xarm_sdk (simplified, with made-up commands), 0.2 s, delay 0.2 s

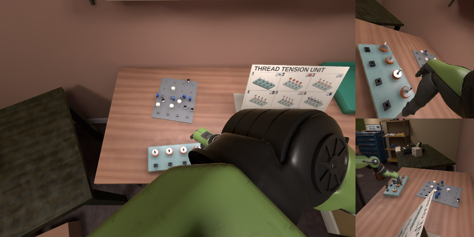R 223 -268 79, 0 0 -100, 100 -4 0, 62, tips 15 -7 124, 15 97 126, 6 44 74, -10 40 66. Base. Head -40 62. Camera 99 -41 785, 36 -30 -88, -64 -77 0
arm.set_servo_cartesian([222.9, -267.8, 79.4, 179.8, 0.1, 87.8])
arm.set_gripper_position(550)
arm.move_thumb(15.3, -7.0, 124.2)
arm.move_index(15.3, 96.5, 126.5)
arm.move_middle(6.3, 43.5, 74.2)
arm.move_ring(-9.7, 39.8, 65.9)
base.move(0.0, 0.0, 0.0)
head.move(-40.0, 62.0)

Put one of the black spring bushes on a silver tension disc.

arm.set_servo_cartesian([258.6, -286.3, 84.2, 179.9, 0.0, 80.1])
arm.set_gripper_position(325)
arm.move_thumb(15.4, 13.0, 124.5)
arm.move_index(15.4, 81.6, 125.6)
arm.move_middle(6.3, 43.6, 74.3)
arm.move_ring(-9.7, 39.8, 66.0)
head.move(-39.9, 62.0)
